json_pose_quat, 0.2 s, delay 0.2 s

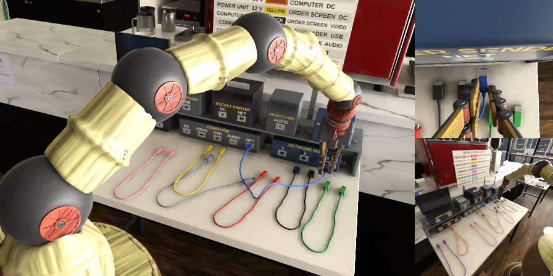R 854 -61 45, 17 8 -98, 40 -92 0, 14. Base. Camera -83 -434 682, 62 60 -51, 71 -70 3
{"arm": {"position": [0.854, -0.061, 0.045], "rotation": [0.019, -0.974, -0.203, -0.094], "gripper": 0.014}, "base": [0.000, 0.000, 0.000]}

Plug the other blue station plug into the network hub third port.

{"arm": {"position": [0.861, -0.058, 0.045], "gripper": 0.000}}
